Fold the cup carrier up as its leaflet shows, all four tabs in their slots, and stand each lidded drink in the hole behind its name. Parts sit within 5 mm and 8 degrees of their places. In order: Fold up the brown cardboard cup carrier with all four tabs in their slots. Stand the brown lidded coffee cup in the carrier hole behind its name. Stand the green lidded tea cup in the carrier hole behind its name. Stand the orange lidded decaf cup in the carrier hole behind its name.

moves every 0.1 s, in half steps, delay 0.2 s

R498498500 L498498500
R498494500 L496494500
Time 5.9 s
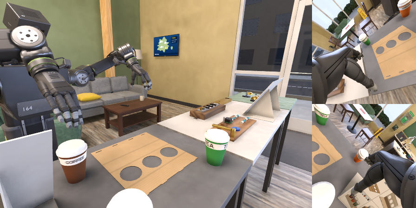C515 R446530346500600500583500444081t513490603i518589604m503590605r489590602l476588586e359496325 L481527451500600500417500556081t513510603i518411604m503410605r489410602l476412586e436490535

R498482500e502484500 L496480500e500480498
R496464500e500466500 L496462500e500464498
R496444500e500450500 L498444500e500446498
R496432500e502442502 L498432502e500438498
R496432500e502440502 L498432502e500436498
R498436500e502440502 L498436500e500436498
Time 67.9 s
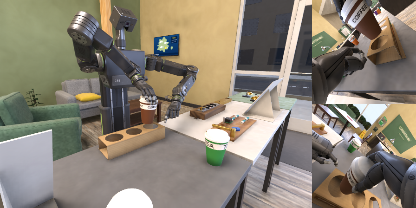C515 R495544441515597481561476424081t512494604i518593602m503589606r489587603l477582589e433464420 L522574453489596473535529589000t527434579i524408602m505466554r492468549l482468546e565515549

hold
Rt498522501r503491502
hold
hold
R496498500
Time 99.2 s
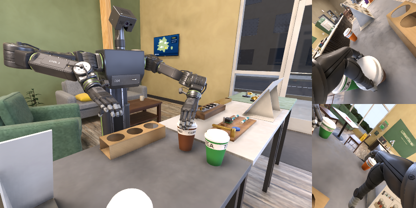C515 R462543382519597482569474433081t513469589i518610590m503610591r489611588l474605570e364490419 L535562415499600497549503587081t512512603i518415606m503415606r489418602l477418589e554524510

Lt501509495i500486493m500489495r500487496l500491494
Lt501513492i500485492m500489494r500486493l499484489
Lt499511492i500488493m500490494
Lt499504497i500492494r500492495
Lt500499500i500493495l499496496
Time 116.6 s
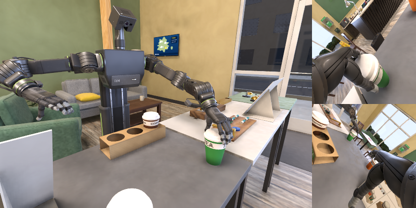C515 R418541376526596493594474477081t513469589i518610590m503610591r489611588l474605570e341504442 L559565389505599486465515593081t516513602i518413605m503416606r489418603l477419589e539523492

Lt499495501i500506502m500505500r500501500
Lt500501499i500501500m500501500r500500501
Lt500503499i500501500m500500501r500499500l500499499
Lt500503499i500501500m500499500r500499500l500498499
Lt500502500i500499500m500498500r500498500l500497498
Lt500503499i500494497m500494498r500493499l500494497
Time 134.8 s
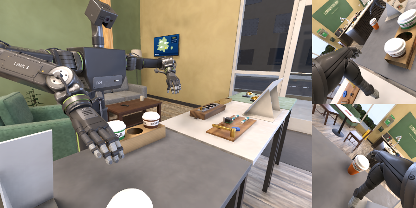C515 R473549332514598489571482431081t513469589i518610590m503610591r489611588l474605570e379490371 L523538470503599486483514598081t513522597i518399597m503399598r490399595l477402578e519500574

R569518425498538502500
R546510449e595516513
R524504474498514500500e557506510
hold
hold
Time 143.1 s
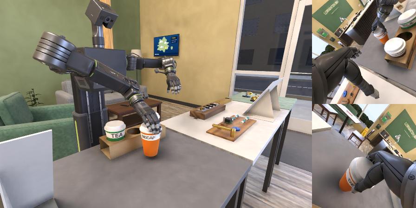C515 R497561401515598486564480425081t512493604i518591603m503590605r490587603l476586587e426488379 L523538470502599486483514598081t513522597i518399597m503399598r490399595l477402578e519500574

Rt499531501
hold
hold
hold
hold
R498498498
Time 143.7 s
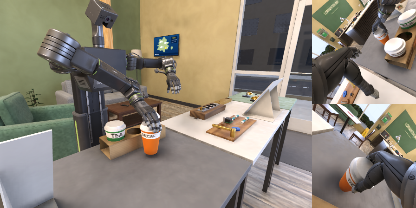C515 R497561403515598487564480426081t512494604i518591603m503590605r490587603l476586587e428487380 L523538470502599486483514597081t513522597i518399597m503399598r490399595l477402578e519500574

hold
hold
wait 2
R494470504e501464508
R491444507e503428518
R487416511e496400524
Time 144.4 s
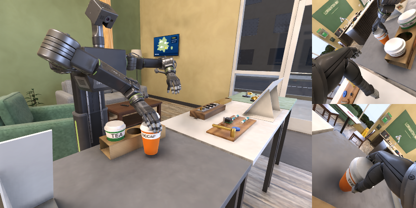C515 R497561403515598487564480426081t512494604i518591603m503590605r490587603l476586587e428487380 L523538470502599486483514597081t513522597i518399597m503399598r490399595l477402578e519500574

R483406517498500500500e492392530
R472414530e493394538
R461434547e503398548
R450458563t499529502i497477505m501486502r502493501e516406561
R441480570e529416572
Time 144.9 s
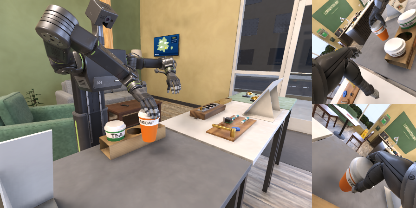C515 R495547406515598486564480426081t512494604i518591603m503590605r490587603l476586587e427471384 L523538470502599486483514597081t513522597i518399597m503399598r490399595l477402578e519500574

R439494574e537426579
R437500574e539440577
R437502572e539454573
R441502566e536472559
R457502547i498479504m502488500e525486540
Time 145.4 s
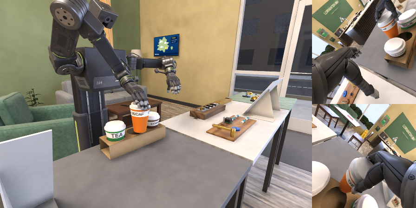C515 R484544420515598486564479426081t512492603i517590604m503589606r490586603l476586587e432455397 L523538470502599486483514598081t513522597i518399597m503399598r490399595l477402578e519500574

Re515494521
hold
hold
hold
hold
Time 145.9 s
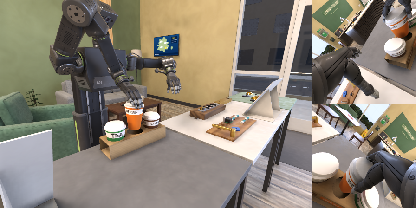C515 R478545427515598486564479426081t512492603i518590604m503589605r490586603l476586587e436451404 L523538470502599486483514597081t513522597i518399597m503399598r490399595l477402578e519500574

R498520504500500498500
R498542506
R498566504
R498576502500500498500e556564508
R496576502t501531502e553560514
R496568502e547552519
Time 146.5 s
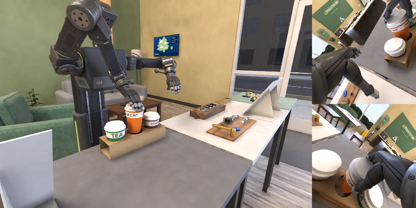C515 R478550427515598486564479426081t512492603i518590604m503589605r490586603l476586587e441456405 L523538470503599486483514597081t513522597i518399597m503399598r490399595l477402578e519500574

R496552502e537540519
R496538502e525530514
R496522500e515518511
hold
hold
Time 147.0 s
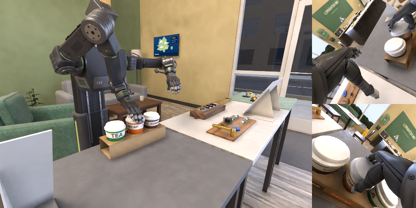C515 R478563428516598486563479426081t513492604i518590604m503589605r490586603l476586587e450466407 L523538470503599486483514597081t513522597i518399597m503399598r490399595l477402578e519500574

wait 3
R498500500t500515503i498490503m501494501r501497501
Rt500499500i500499500m500499500r500499500
Ri500501499m500501499r500501500l500501500
Rt500500501i500501499m500502499r500502500l500502499
Rt500500501i500502499m500502499r500503500
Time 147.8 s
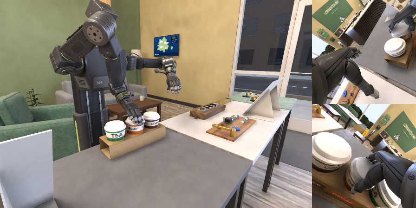C515 R478565428516598486563479426081t513490603i518591603m503590605r489586603l476586587e451467408 L523538470502599486483514597081t513522597i518399597m503399598r490399595l477402578e519500574

Rt501500500i500503498m500502498r500503499l500503498
Rt501493497i500508495m500508495r501508495l500506496
Rt500486491i500513491m500511492r501513491l500511492
Rt500488492i500509494m500510493r500511493
Rt499494495i500503497m500504497l500506495
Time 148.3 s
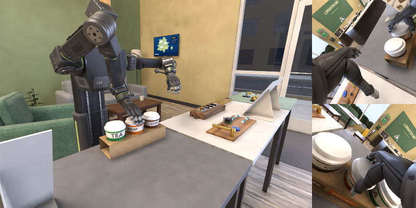C515 R478565428516598486563479426081t513487602i518595601m503595602r489591601l477588586e451467408 L523538470502599486483514597081t513522597i518399597m503399598r490399595l477402578e519500574

Ri500498501l500504497
Rm500499501
Rt500501500r500501500
Rl500501499
R496498500
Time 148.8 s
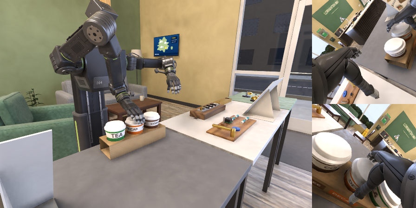C515 R478565428516598486563479426081t513476595i518602595m503603597r489602594l476599577e451467408 L523538470502599486483514597081t513522597i518399597m503399598r490399595l477402578e519500574

R496494500
R496480500t502497499i500502499m500501499r500501499l500501499
R498456500
R498430500t501496498i500503498m500503498r500503497l499503497
R498408500e442420496
R498390498500500502500t500496496i500504497m500505497r500505496l499503496e422404499
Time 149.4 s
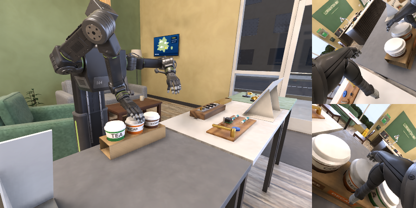C515 R478562428516598486564479426081t513475595i518603595m503603596r489604594l476600576e449465408 L523538470502599486483514597081t513522597i518399597m503399598r490399595l477402578e519500574

R500374496500500504500m500504497e402396501
R502368494t500497496i500504496m500504496r500504497l499503496e390402498
R502374494500498506500t500498497i500503497m500503497l499503497e392416499
R502402496e416440500
R500440498r500501499l499502498
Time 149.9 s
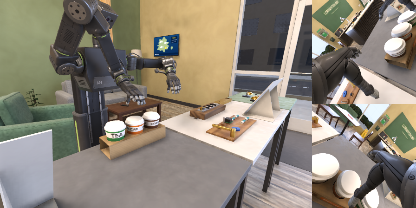C515 R478541427515598486564480425081t513470591i518608592m503609592r489609589l475602573e434447407 L523538470502599486483514597081t513522597i518399597m503399598r490399595l477402578e519500574

hold
hold
hold
hold
R496498500
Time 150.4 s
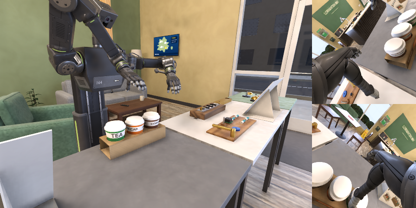C515 R479529427513598486565481426081t513469588i518610590m503611591r489611588l474605570e423439407 L523538470502599486483514597081t513522597i518399597m503399598r490399595l477402578e519500574

hold
hold
hold
hold
hold
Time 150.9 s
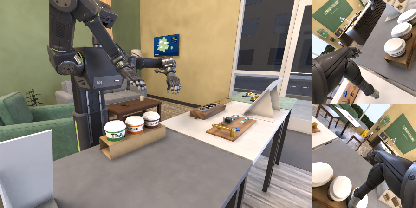C515 R479529427513598486565481426081t513469588i518610590m503611591r489611588l474605570e423439407 L523538470502599486483514597081t513522597i518399597m503399598r490399595l477402578e519500574

hold
hold
hold
hold
hold
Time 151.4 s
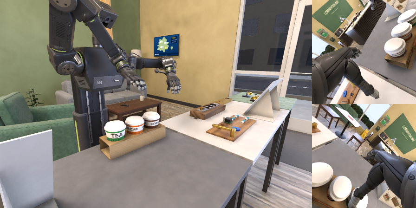C515 R479529427513598486565481426081t513469588i518610590m503611591r489611588l474605570e423439407 L523538470502599486483514597081t513522597i518399597m503399598r490399595l477402578e519500574

done
